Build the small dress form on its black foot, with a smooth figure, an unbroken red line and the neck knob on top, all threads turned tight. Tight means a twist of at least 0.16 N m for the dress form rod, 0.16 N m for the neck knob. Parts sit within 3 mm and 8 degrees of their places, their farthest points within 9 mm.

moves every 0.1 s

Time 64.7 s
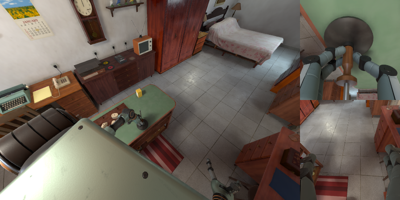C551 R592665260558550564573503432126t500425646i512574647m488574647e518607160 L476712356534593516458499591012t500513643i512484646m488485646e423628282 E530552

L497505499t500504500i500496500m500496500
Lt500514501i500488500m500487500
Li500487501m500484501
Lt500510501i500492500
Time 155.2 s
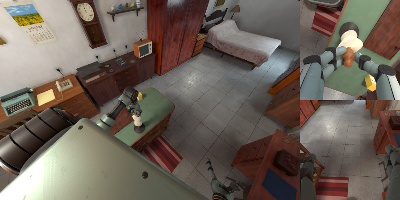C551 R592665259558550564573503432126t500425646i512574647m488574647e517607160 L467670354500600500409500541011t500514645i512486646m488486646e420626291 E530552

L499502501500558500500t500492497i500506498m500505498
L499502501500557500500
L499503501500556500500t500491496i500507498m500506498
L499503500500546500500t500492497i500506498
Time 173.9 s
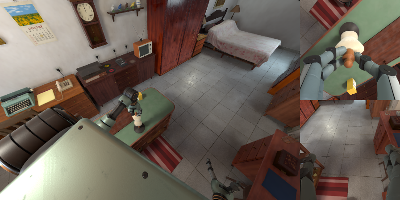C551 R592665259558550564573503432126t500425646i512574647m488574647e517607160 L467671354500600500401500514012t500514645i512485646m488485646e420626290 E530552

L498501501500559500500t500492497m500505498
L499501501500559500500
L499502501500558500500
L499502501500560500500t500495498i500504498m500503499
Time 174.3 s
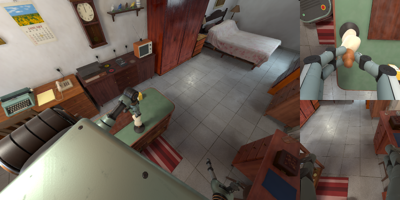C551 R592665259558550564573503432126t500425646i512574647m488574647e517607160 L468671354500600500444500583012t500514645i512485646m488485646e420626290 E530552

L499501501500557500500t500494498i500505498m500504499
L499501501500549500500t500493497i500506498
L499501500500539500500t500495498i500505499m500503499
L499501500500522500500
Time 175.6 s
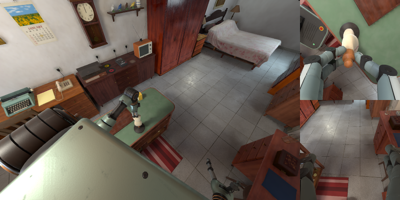C551 R592665259558550564573503432126t500425646i512574647m488574647e517607160 L468671354499600500490500599015t500516646i512484647m488484646e421626291 E530552

L497502500500447500500t500504500i500495500m500495500
L497502500500442500500i500495500m500497500
L497501500500442500500t500503500i500497500
L497501499500441500500m500499500
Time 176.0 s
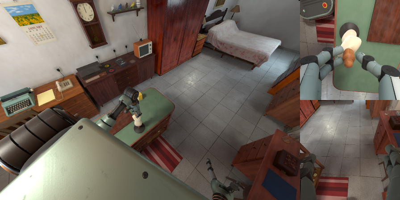C551 R592665259558550564573503432126t500425646i512574647m488574647e517607160 L467671354499600500422500563023t500520646i512479647m488480646e420626291 E530552

L498502499500442500500
L498502499500441500500t500501500
L498502499500441500500
L498501499500441500500
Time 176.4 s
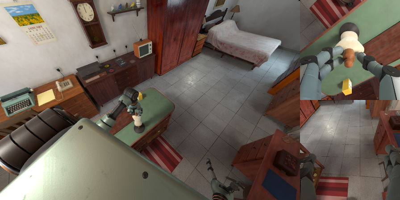C551 R592665259558550564573503432126t500425646i512574647m488574647e517607160 L467671354500600499401499485025t500522646i512479647m488479646e420626291 E530552

L498502499500442500500
L499502499500441500500
L499502499500442500500
L499501499500441500500
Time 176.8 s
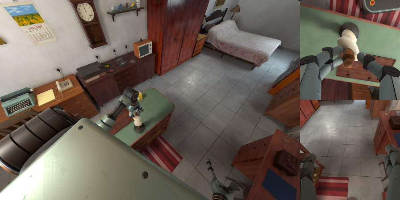C551 R592665259558550564573503432126t500425646i512574647m488574647e517607160 L468671353500600499436499423026t500522646i512479647m488479646e420626290 E530552

L499502500500441500500
L499502500500442500500
L500502501500442500500
L500502501500442500500
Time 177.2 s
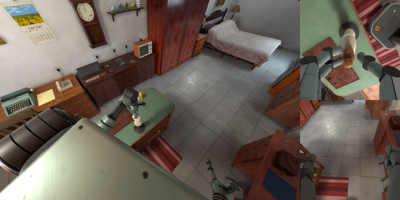C551 R592665259558550564573503432126t500425646i512574647m488574647e517607160 L468671353500600499524499403026t500522646i512479647m488479646e420626290 E530552

L500502501500441500500
L499501501500441500500
L499501501501441500500
L498502502500441500500
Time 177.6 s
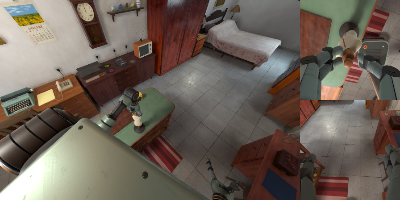C551 R592665259558550564573503432126t500425646i512574647m488574647e517607160 L469671353500600500588500453026t500522646i512479647m488479646e421626290 E530552

L498502501500441500500t500495500i500504500m500503500
L498502502500442500500i500505500m500504500
L498502501500444500500t500495500i500505500m500504500
L498502502500450500500t500497500i500504500m500504500
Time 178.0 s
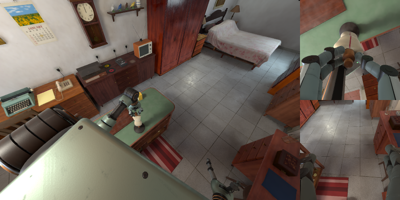C551 R592665259558550564573503432126t500425646i512574647m488574647e517607160 L469671354500600500595500533017t500517646i512483647m488483646e421626290 E530552

L498501501500462500500t500497499i500502499m500501500
L498501501500488500500t500494498i500504499m500503499
L498501500500514500500t500494497i500505498
L499502500500536500500t500493497i500506498m500505498
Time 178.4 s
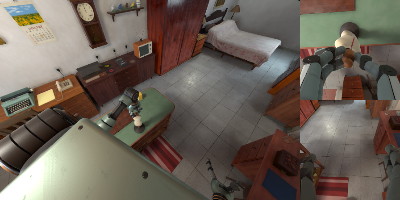C551 R592665259558550564573503432126t500425646i512574647m488574647e517607160 L468671354500600500585500553014t500516645i512484647m488484646e421626291 E530552

L499502499500549500500t500494498m500504499
L498501499500555500500
L498501499500556500500
L498501499500556499500t500494498i500506498m500504499
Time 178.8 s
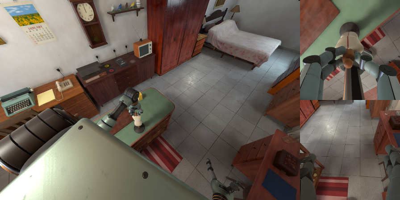C551 R592665259558550564573503432126t500425646i512574647m488574647e517607160 L469671354500600500600500492014t500515645i512484646m488485646e421626290 E530552

L498501499500556499500i500505498m500503499
L497501499500556500500i500506498m500504499
L497502499500556500500t500493497
L497502499500557500500t500494498i500505498m500503499
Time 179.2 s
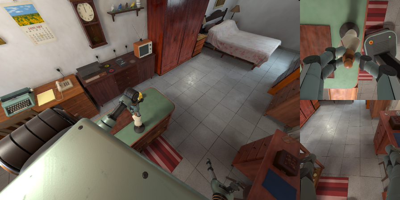C551 R592665259558550564573503432126t500425646i512574647m488574647e517607160 L468672353500600500556500417013t500515645i512485646m488485646e421626290 E530552

L497501500500556500500i500506498m500504498
L497501500500556500500t500493497i500507498m500505498
L497502500500556500500t500494498i500506498m500504499
L497502500500556500500t500493497m500504499
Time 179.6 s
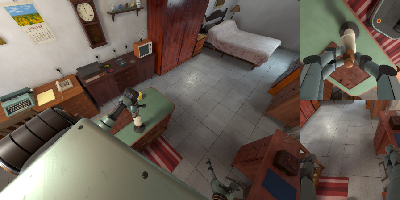C551 R592665259558550564573503432126t500425646i512574647m488574647e517607160 L468672353500600500491500400013t500515645i512485646m488485646e420626290 E530552

L497501501499557500500t500495498i500505498m500503499
L497501501499557500500t500494498
L497502501500556500500i500506498m500504498
L497502501500556499500t500492497i500507498m500505498
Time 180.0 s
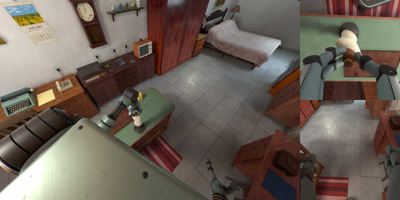C551 R592665259558550564573503432126t500425646i512574647m488574647e517607160 L467672353499600500417499444013t500515645i512485646m488485646e420626290 E530552

L497501501500557500500t500494498i500505499m500503499
L498501502500557500500i500505498m500504499
L498501502500555500500t500493498i500507498
L498502501500545500500t500492497m500506498
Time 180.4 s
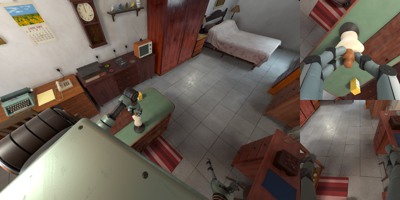C551 R592665259558550564573503432126t500425646i512574647m488574647e517607160 L467672354499600500402499520013t500515645i512485646m488485646e420626290 E530552

L498502501500533500500t500493498i500506498m500504499
L499501500500519500500t500495498i500505498m500503499
hold
hold
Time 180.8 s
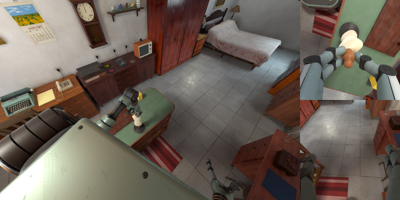C551 R592665259558550564573503432126t500425646i512574647m488574647e517607160 L467672354499600500413499549013t500515645i512485647m488485646e420626290 E530552

L498502500
L498502500500501500500t500493497i500506498m500505498
L498502500500504500500t500487495i500511496m500509497
L498501501500509500500t500483492i500514494m500512495
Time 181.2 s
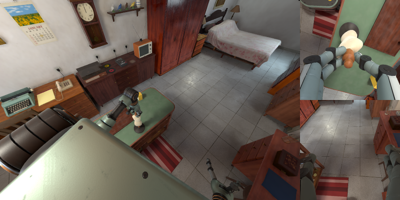C551 R592665259558550564573503432126t500425646i512574647m488574647e517607160 L467672354499600500415499552012t500514645i512485646m488485646e420626290 E530552

L498501501500519500500t500483492i500514494m500513495
L499501501500529500500t500483492i500514494
L499501501500535500500
L499501500500536500500i500514495
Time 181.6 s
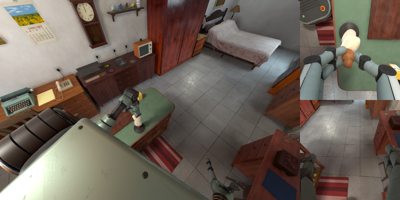C551 R592665259558550564573503432126t500425646i512574647m488574647e517607160 L467672354499600500443499582011t500514645i512486646m488486646e421626290 E530552

L499501500500531500500
L499501500500524500500
L498501500500513499500
L498501500
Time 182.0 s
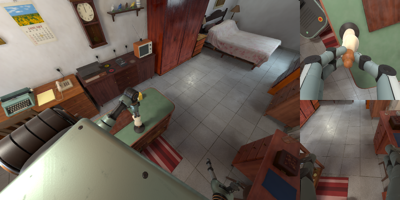C551 R592665259558550564573503432126t500425646i512574647m488574647e517607160 L468672354500600500468500595011t500514645i512486646m488486646e421626290 E530552

L498501500500501500500
hold
Lt500484493i500513495m500512496
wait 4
Lt500485493i500512495m500511495
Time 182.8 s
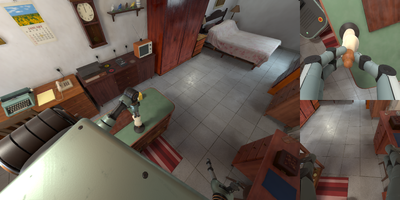C551 R592665259558550564573503432126t500425646i512574647m488574647e517607160 L468672354499600500468500595011t500514645i512486646m488486646e421626290 E530552

hold
Lm500511496
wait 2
L499500500500504500500
L499500500500510500500
L499501500500519500500
L499501500500528500500
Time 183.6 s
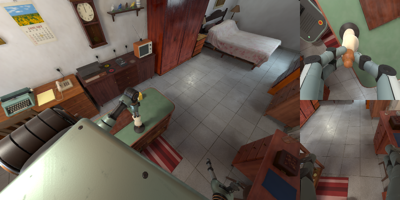C551 R592665259558550564573503432126t500425646i512574647m488574647e517607160 L468672354499600500481500598011t500514645i512486646m488486646e421626290 E530552

L499501500500534500500
L499501500500535499500
L499500500500530499500
L499500500500523500500
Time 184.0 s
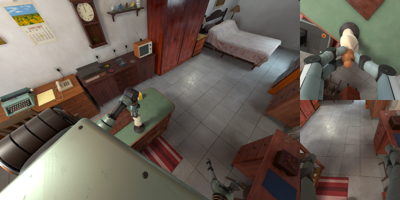C551 R592665259558550564573503432126t500425646i512574647m488574647e517607160 L468672354500600500527500596011t500514645i512486646m488486646e421626290 E530552

L499501500500513500500
hold
hold
L498500499500502500500t500489496i500509497m500508497
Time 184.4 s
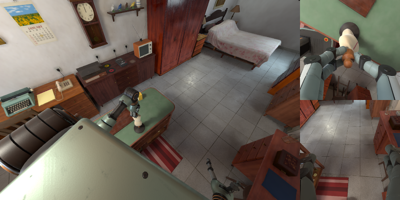C551 R592665259558550564573503432126t500425646i512574647m488574647e517607160 L468672354500600500538500593011t500514645i512486646m488486646e421626291 E530552

L498500500500501500500t500496499i500503499m500503499
L498501500500491500500t500501500i500499500m500499500
L498501500500478500500t500502500i500498500m500498500
L497501500500463500500t500503500i500497500m500497500
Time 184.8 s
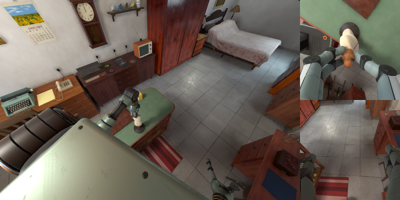C551 R592665259558550564573503432126t500425646i512574647m488574647e517607160 L468672354500600500530500595014t500516646i512484647m488484646e421626290 E530552

L497501500500452500500t500503500i500496500m500496500
L497502500500446500500t500505500i500495500m500495500
L497502499500445500500m500497500
L497502499500444500500i500498500m500499500
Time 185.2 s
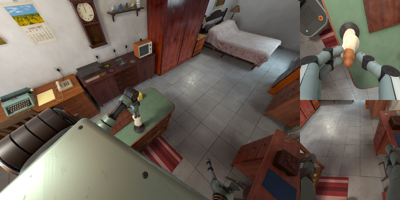C551 R592665259558550564573503432126t500425646i512574647m488574647e517607160 L468672354500600500455500589024t500521646i512480647m488479646e421626291 E530552

L497501499500445500500
L497502499500444500500
L497502499500444500500
L498502499500445500500
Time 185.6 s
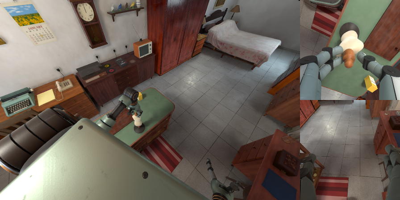C551 R592665260558550564573503432126t500425646i512574647m488574647e517607160 L467671354499600500408500540026t500522646i512479647m488479646e420626290 E530552

L498502499500445500500
L498502499500445500500
L499502499500444500500
L499501499500445500500
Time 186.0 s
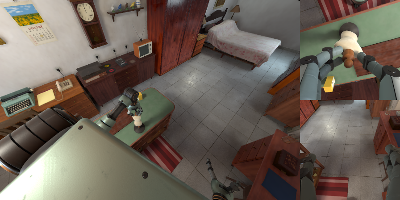C551 R592665259558550564573503432126t500425646i512574647m488574647e517607160 L467672353500600500411499454026t500522646i512479647m488479646e420626290 E530552

L499501500500445500500
L499502500500445500500
L499502500500444500500
L500502500500444500500
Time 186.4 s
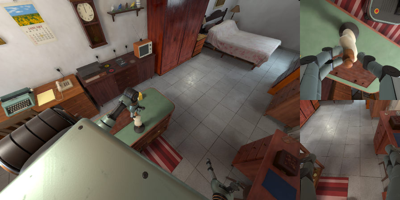C551 R592665259558550564573503432126t500425646i512574647m488574647e517607160 L468671353500600499470499405026t500522646i512479647m488479646e420626290 E530552

L500502500500445500500
L499502500501445500500
L499501501501444500500t500495500i500504500m500504500
L499501501500444500500t500494500i500505500
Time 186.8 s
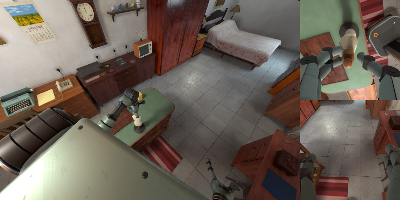C551 R592665259558550564573503432126t500425646i512574647m488574647e517607160 L468671353500600500547500412024t500521646i512479647m488480646e421626290 E530552

L499502501500446500500t500494500i500505500m500504500
L499502501500456500500t500499500i500502500m500501500
L498502501500470500500t500497498i500502499m500502499
L498502500500497500500t500494497i500504498m500505498
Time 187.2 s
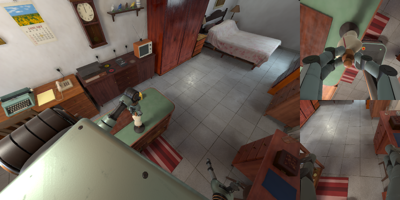C551 R592665259558550564573503432126t500425646i512574647m488574647e517607160 L469671353500600500590500456016t500516645i512484647m488482647e421626290 E530552

L498502499500523499500t500492497i500506498m500507498
L498501499500544499500
L497501499500554500500i500506498
L497501499500558500500t500493497m500507498
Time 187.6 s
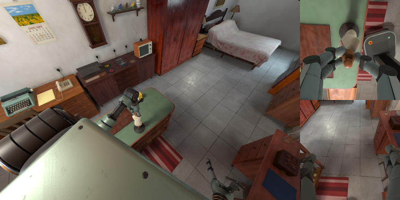C551 R592665259558550564573503432126t500425646i512574647m488574647e517607160 L469672353500600500558500418013t500515645i512485646m488483646e421626290 E530552

L497501499500560500500
L497502500500559500500
L497501500500559500500
L497501500500558499500
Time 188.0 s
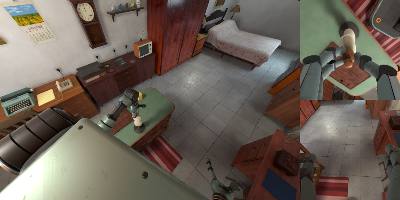C551 R592665259558550564573503432126t500425646i512574647m488574647e517607160 L468672353500600500489500401013t500514645i512485646m488484646e421626290 E530552

L497502501500560499500
L497501501500559500500
L497501501500558500500
L498501501500552500500
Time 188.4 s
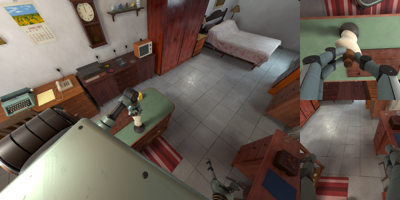C551 R592665259558550564573503432126t500425646i512574647m488574647e517607160 L468672353500600500413500451013t500515645i512485646m488484646e420626290 E530552

L498502501500541500500
L498502501500524500500
L498501501500509500500
Li500506498m500504499
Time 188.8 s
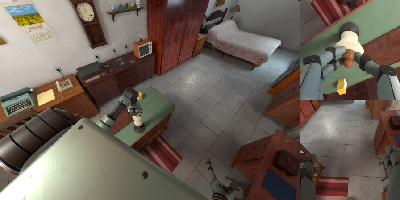C551 R592665259558550564573503432126t500425646i512574647m488574647e517607160 L467672353500600500401500486012t500515645i512485646m488486646e420626290 E530552

hold
L499501500500501500500t500489496i500509497m500506498
L499501500500505500500t500480490i500516493m500514494
L498502500500510500500t500471483i500524489m500521490
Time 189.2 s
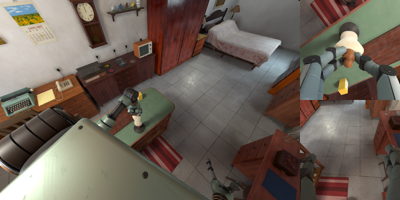C551 R592665259558550564573503432126t500425646i512574647m488574647e517607160 L467672353499600500400499490010t500514644i512486645m488486646e420626290 E530552

L498502500500520500500t500471483m500521490
L499502500500529500500
L499503500500535500500i500522490
L499503500500536500500t500473485
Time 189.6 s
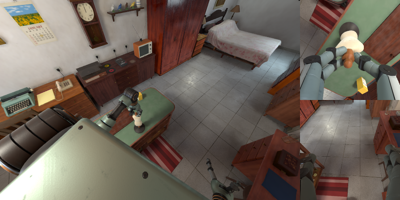C551 R592665259558550564573503432126t500425646i512574647m488574647e517607160 L468672354500600500405499530009t500513644i512486645m488487645e420626290 E530552

L498503500499532500500
L498503500499525500500
L497503499500514500500
L497503499
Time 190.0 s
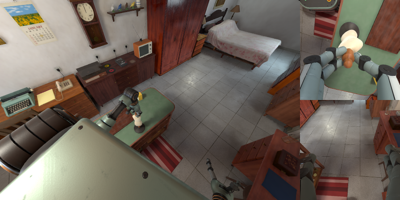C551 R592665259558550564573503432126t500425646i512574647m488574647e517607160 L468672354500600500417500556009t500513644i512486645m488487645e420626290 E530552

hold
hold
L497503500500511501500
L497503500500520501500
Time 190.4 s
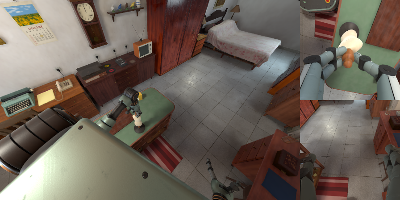C551 R592665260558550564573503432126t500425646i512574647m488574647e517607160 L468672354500600500422499563009t500513644i512486645m488487645e420626290 E530552

L497504500500523500500t500474485i500522490m500519491
L497504500500520500500
L497504500500514500500
hold
